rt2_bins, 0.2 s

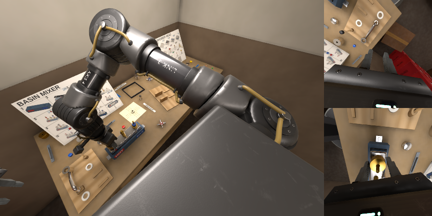R 419 27 100, 0 0 -100, 89 45 0, 47. L 401 300 232, 0 0 -100, -57 82 0, 31. Base. Camera 107 -48 642, 47 -40 -79, -65 -76 0

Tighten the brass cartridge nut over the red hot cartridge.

0 128 127 129 128 129 141 179 128 128 128 128 128 128 184 128 128 128
